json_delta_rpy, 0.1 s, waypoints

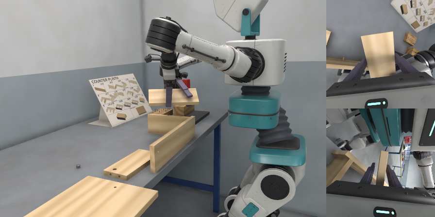R 321 52 196, -70 54 -47, -26 42 87, 42. L 411 83 211, 25 -43 -87, 43 -75 50, 100. Base. Camera -112 1170 420, 44 -87 -21, -90 -44 -3

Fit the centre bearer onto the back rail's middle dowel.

{"right": {"position": {"x": 0.4, "y": -0.2, "z": 0.4}, "rotation": {"roll": -0.1, "pitch": 0.3, "yaw": 0.3}, "grip": 0.01}, "left": {"position": {"x": -0.1, "y": 0.4, "z": 0.8}, "rotation": {"roll": 0.1, "pitch": 0.3, "yaw": 0.3}, "grip": 0.70}, "base": {"forward": -0.8, "left": 0.0, "turn_left": 0.0}}
